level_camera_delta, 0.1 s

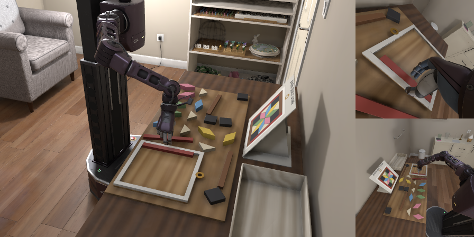R -6 749 1025, 6 98 21, -22 22 -95, 30, tips 13 18 104, 20 60 106, 6 60 105, -8 34 55, -18 33 50. Base. Camera 824, 2 54 84, 100 -3 0

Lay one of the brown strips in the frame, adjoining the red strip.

R523480539497483501501t500500500i500500500m500500500r500500500l499500499 B500500500
